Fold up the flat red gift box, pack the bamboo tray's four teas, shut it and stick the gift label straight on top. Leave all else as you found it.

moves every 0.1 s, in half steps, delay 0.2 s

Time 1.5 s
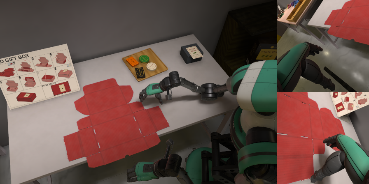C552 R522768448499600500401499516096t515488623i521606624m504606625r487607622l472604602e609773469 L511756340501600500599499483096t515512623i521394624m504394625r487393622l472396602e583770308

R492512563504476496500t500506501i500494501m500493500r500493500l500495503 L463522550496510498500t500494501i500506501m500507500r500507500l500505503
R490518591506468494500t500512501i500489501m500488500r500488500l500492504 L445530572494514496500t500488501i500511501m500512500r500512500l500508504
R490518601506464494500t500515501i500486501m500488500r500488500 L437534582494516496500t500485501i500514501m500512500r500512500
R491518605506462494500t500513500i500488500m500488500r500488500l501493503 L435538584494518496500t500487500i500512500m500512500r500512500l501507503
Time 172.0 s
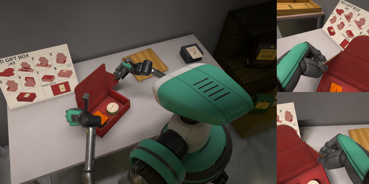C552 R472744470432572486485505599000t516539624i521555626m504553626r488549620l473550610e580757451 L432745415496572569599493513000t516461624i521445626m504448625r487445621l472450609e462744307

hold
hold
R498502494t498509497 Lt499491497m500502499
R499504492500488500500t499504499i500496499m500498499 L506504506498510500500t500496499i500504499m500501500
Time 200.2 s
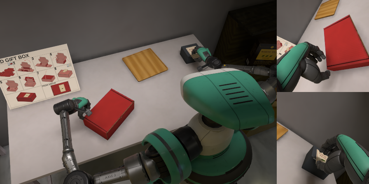C552 R602762535479578559472438573026t515526624i521567625m504568625r487568622l473570609e675703436 L440752418500600499469499405036t515479624i521428625m504427625r488427622l472425609e453711317

hold
hold
hold
hold
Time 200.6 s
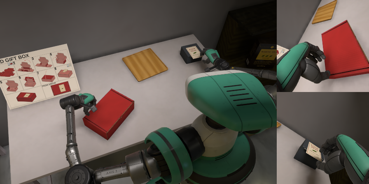C552 R607762533481578559474438574026t515526624i521567625m504568625r487568622l473570609e678703433 L442753420500600499467499406036t515479624i521428625m504427625r488427622l472425609e454711319

hold
hold
hold
hold
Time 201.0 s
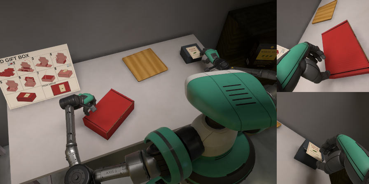C552 R607762533481578559474438574026t515526624i521567625m504568625r487568622l473570609e678703433 L443752420500600499467499406036t515479624i521428625m504427625r488427622l472425609e454711319

R500516506512500505500
R501532512527500508500
R499544514533500512500
R497540516533500512500
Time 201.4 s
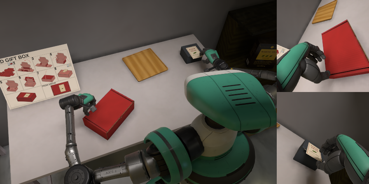C552 R607764535479572565476431568026t515526624i521567625m504568625r487568622l473570609e677707434 L442752420500600499467499406036t515479624i521428625m504427625r488427622l472425609e454711319

R497536518531500510500
R495530520529500508500
R492520525520500507500
R488508529512500505500
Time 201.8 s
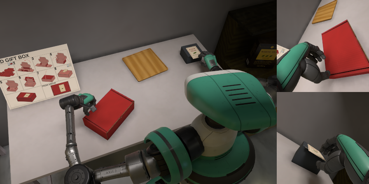C552 R606771539474555579481416552026t515526624i521567625m504567625r487568622l473570609e672720436 L442752420500600499467499406036t515479624i521428625m504427625r488427622l472425609e454711319

R488500533508500503500
R490500529508500501500
R495500518
hold
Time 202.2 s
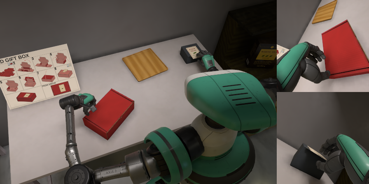C552 R604772545472548583484412545026t515526624i521567625m504567625r487568622l473570609e666727438 L442752420500600499467499406036t515479624i521428625m504427625r488427622l472425609e454711319

hold
hold
Rt500504500i500496500m500495500r500494500l500495500
hold
Rt500504500i500496500m500494500r500494500l500495500
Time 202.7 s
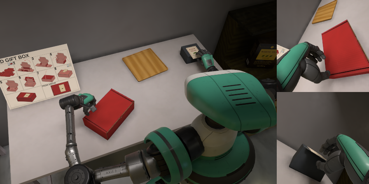C552 R603772546472547584484412544026t515526624i521567625m504567626r487568622l473570609e665727438 L442752420500600499467499406036t515479624i521428625m504427625r488427622l472425609e454711319

Rt500504500i500496500m500494500r500494500l500495500
Rt500504500i500496500m500494500r500494500l500495500
Rt500504500i500496500m500494500r500494500l500495500
Rt500504500i500495500m500494500r500494499l500495500
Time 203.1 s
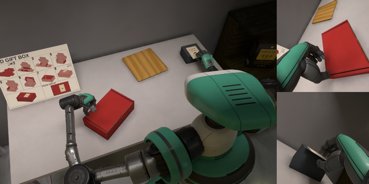C552 R603772546472547584484412544014t515532624i521561625m504559626r487559622l473563609e665727438 L442752420500600499467499406036t515479624i521428625m504427625r488427622l472425609e454711319

Rt500504500i500495500m500494499r500494499l500495500
Rt500504500i500495500m500499499r500496500l500495500
Rt500504500i500495500l500495500
R502496494t500505500i500495500
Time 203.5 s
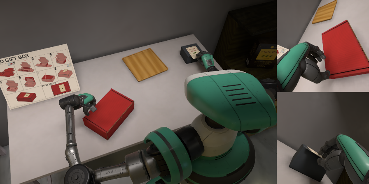C552 R603772546472547584484412544003t515537624i521556625m504554626r487552621l473557609e665727438 L442752420500600499467499406036t515479624i521428625m504427625r488427622l472425609e454711319

R505486484t500504500i500500499
R508476473t501507497i499495497m500498499r501497499l500497500
R510466463t501513494i499490495m500496498
R514450461t502519491i499488495m500494497r501496498
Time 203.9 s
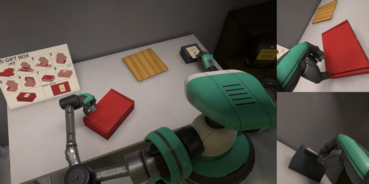C552 R604770545472547584484412544000t515539625i521554626m504555625r487552622l473553609e668724437 L442753421500600499467499406036t515479624i521428625m504427625r488427622l472425609e454711319

R513444459t502516494
R517434455t502515494
R518426445
R520424441
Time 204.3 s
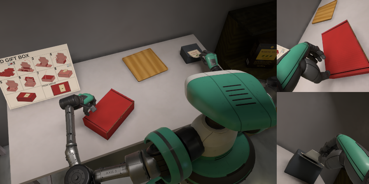C552 R607760536472547584484412544000t515542623i522552625m504554625r488548620l473550609e676713434 L442752420500600499467499406036t515479624i521428625m504427625r488427622l472425609e454711319

R520430443
R515450457
R507474480
R502494496
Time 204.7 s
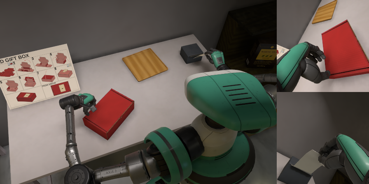C552 R611746524473547584484412544000t515542623i522552625m504554625r488547620l473550609e681694429 L442752420500600499467499406036t515479624i521428625m504427625r488427622l472425609e454711319

hold
hold
hold
hold
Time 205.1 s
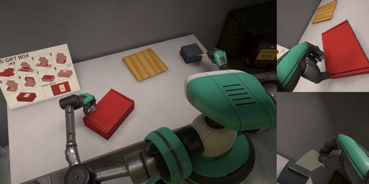C552 R611745523472547584484412544000t515542623i522552625m504554625r488547620l473550609e681693429 L442752421500600499467499406036t515479624i521428625m504427625r488427622l472425609e454711319

R500498500
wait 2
R473498482500496502500
R444500464500492502500
R419502449500490500500
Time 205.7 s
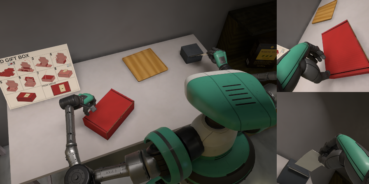C552 R611744523472547584484412544000t515542623i522552625m504554625r488547620l473550609e681694429 L442752420500600499467499406036t515479624i521428625m504427625r488427622l472425609e454711319

R408502444500488500500
R402502440500488500500t502514494m501494497
R402502438500488500500
R402502438500488500500
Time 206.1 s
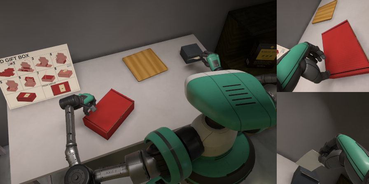C552 R594745512466547581481412543000t515542623i522552625m504554625r488547620l473550609e680701431 L442752420500600499467499406036t515479624i521428625m504427625r488427622l472425609e454711319

R402502438500486500500
R402502438500486500500e471564516
R404502438500486500500
R404500438500486500500
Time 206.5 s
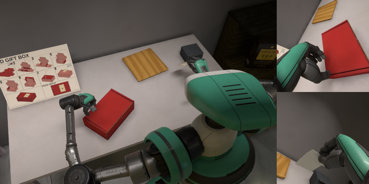C552 R571745498459547578477412541000t515542623i522552625m505553624r488547620l473550609e675714434 L442752420500600499467499406036t515479624i521428625m504427625r488427622l472425609e454711319

R404502440500488500500
R402502440500488500500
R402502438500488500500e437568512
R404502438500486500500
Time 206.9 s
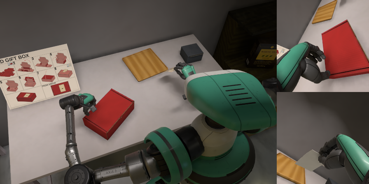C552 R553746488453547575474412539000t515542623i522552625m505553624r488547620l473550609e665730436 L442752420500600499467499406036t515479624i521428625m504427625r488427622l472425609e454711319

R404502440500486500500
R404502440500486500500
R404502438500488500500e418552501
R404502438498488502500e416544501
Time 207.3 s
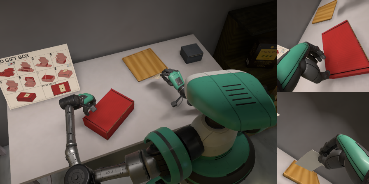C552 R533746475447548570470412537000t515542623i522552625m505553624r488547620l473550609e650742438 L442752420500600499467499406036t515479624i521428625m504427625r488427622l472425609e454711319

R404502440498488502500e414538498
R404502440500486500500e413532492
R404502440500486500500e413528488
R404502440500488500500e411522486
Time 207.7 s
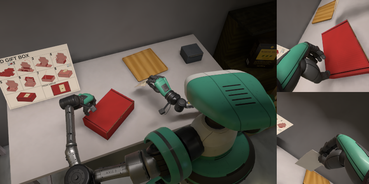C552 R513747463441548566467412535000t515542623i522552625m505553624r488547620l473550609e632751437 L442752420500600499467499406036t515479624i521428625m504427625r488427622l472425609e454711319

R404502438500488500500e411516484
R404500440500488500500e411510482
R404502440498486500500e412506478
R404502440498488500500e412502476
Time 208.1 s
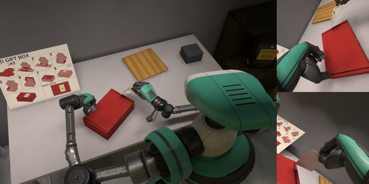C552 R492747450436548560464412531000t515542623i522552625m505553624r488547620l473550609e614754434 L442752420500600499467499406036t515479624i521428625m504427625r488427622l472425609e454711319

R406502440498488500500t502514495m500493497r500501500e416496471
R414502447500488500500e424492473
R429502456500490500500e438490476
R460502475
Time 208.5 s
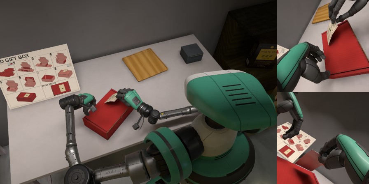C552 R472748438431548555462412529000t515542623i522552625m505553624r488548620l473550609e596754428 L442752420500600499467499406036t515479624i521428625m504427625r488427622l472425609e454711319

R487500491
hold
R502500502
R502502502
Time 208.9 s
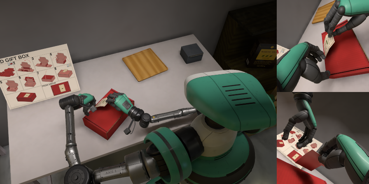C552 R465748433430548553461412527000t515542623i522552625m504553625r488548620l473550609e591753426 L442752420500600499467499406036t515479624i521428625m504427625r488427622l472425609e454711319

R510512503
R520524505
R526530500
R524532492498500498500
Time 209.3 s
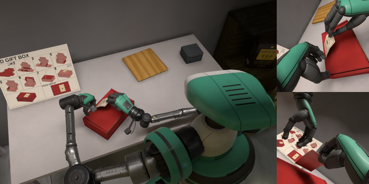C552 R466750434430548552461412528000t515542623i522552625m504553625r488548620l473550609e594754427 L442752420501600499467499406036t515479624i521428625m504427625r488427622l472425609e454711319

R521534487
R517532487498500498500
R517532487498500496500
R515530489
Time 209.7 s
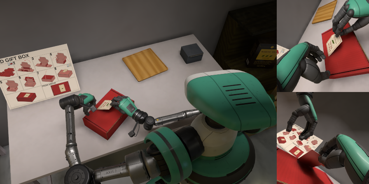C552 R471756432430549552460413528000t515542623i522552625m504553625r488548620l473550609e598756425 L442752420500600499467499406036t515479624i521428625m504427625r488427622l472425609e454711319

R510520493
hold
hold
R500506500496502494500
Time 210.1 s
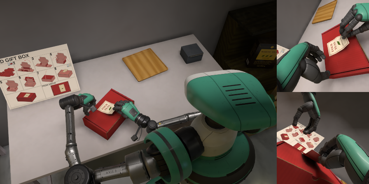C552 R473761431431551551459414529000t515542623i522552625m504553625r488548620l473550609e600758424 L442752420500600499467499406036t515479624i521428625m504427625r488427622l472425609e454711319

R500512502491502487500e496498502
R500512500487500483500
R498506502487500483500
R498504502487500483500
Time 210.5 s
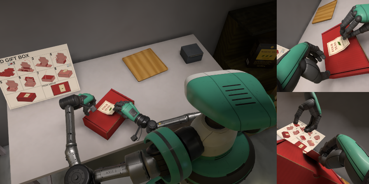C552 R473763431434557550454418533000t515542623i522552625m504553625r488548620l473550609e599757424 L442752420500600499467499406036t515479624i521428625m504427625r488427622l472425609e454711319

R498504502489500483500
R498506502489500483500
R496506502489500485500
R496504502491500489500
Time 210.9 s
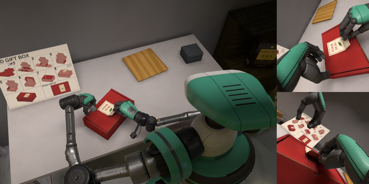C552 R473765431442568544445427540000t515542624i522552625m504553624r488550621l473550609e598757425 L443752420500600499467499406036t515479624i521428625m504427625r488427622l472425609e454711319

R498502502
hold
Rt503515494i499492497r500497498
L502500504
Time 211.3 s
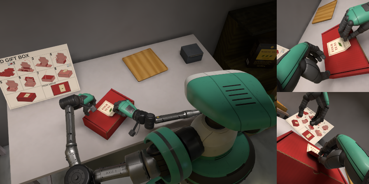C552 R473766431446574541440433543000t515541624i521551624m504552624r488551621l473550609e596756425 L442752420500600499467499406036t515479624i521428625m504427625r488427622l472425609e454711319

L516506523
L529514546
L542522567
L549528577
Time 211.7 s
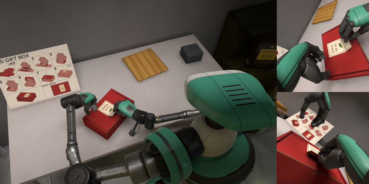C552 R473765431446574541440433543000t516541624i522551625m504552624r487550620l473550609e597756425 L445754425501600499467499406036t515479624i521428625m504427625r488427622l472425609e454714323

L549536573
L540546562502500500500
L522552537
L509554513
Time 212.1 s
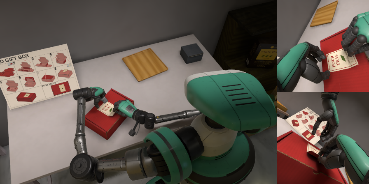C552 R473766431446574541440433543000t516541624i522551625m504552624r487551621l473550609e596756425 L455761439501600499467499406036t515479624i521428625m504427625r488427622l472425609e455721335

L502542500
L500528500
Rt501515494m500495497r501496498 L500518500
L500514500
